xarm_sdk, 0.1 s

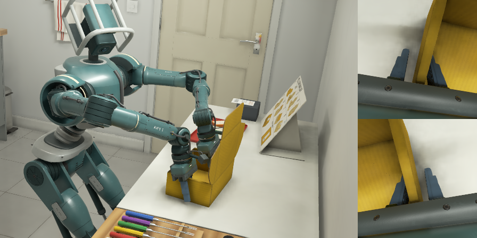R 528 -203 821, 30 -8 -95, -4 -100 7, 27. L 540 46 822, 31 7 -95, -4 -100 -8, 31. Base. Camera 930 -1521 1609, -31 88 -35, 93 36 9
right.set_servo_cartesian([528.3, -202.7, 821.3, 175.7, -17.8, -1.1])
right.set_gripper_position(210)
left.set_servo_cartesian([540.3, 45.9, 821.9, -174.9, -18.0, -3.8])
left.set_gripper_position(239)
base.move(0.0, 0.0, 0.0)

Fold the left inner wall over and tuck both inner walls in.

right.set_servo_cartesian([530.6, -204.1, 820.8, 174.7, -19.4, -0.8])
right.set_gripper_position(465)
left.set_servo_cartesian([543.1, 46.9, 824.3, -174.2, -19.9, -4.1])
left.set_gripper_position(513)
